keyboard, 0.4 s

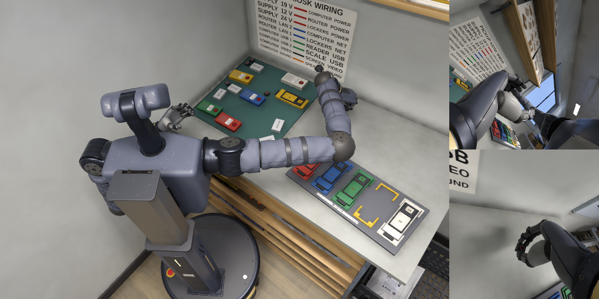R 340 1059 927, 0 100 0, 98 0 18, 17, tips 15 31 124, 24 63 126, 6 64 125, -10 42 56, -22 42 51. L -285 873 791, 72 -38 -59, -48 34 -81, 52, tips 15 -14 124, 21 -80 125, 4 -80 125, -12 -81 122, -27 -83 109. Base. Camera 1154, -12 80 58, 99 15 0

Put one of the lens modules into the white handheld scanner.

R> d49 s95 q7 x15
